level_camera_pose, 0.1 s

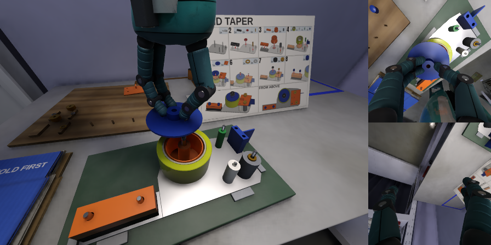R 331 -20 6, 26 94 22, -66 0 75, 126, tips 0 -75 146, 12 74 147, -12 74 147. L -13 106 163, 0 100 0, 84 0 -54, 16, tips 0 16 146, 12 -16 147, -12 -17 146. Base. Head 28 40. Camera 255, 0 64 77, 100 0 0
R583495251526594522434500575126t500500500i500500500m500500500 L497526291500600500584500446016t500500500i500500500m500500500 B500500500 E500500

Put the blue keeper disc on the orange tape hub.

L500529288500600500584500446002t500487495i500510497m500510496
